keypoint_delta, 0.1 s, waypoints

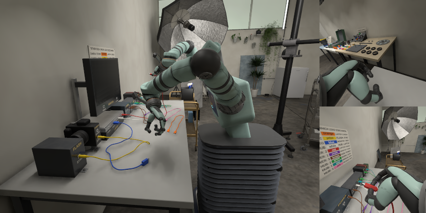R -54 114 1162, -71 69 16, 21 -1 98, 1, tips 14 28 90, 16 46 91, 6 38 52. L -35 281 597, -32 87 -38, -76 0 65, 13, tips 14 -22 90, 14 -57 92, 5 -37 62. Base. Camera 423, -1 27 96, 100 2 0

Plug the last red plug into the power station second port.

R502503480500501492496501484t504521486i504481486m500499499 L500500500496500504502500497t500501500i500500500m500500500 B500500500
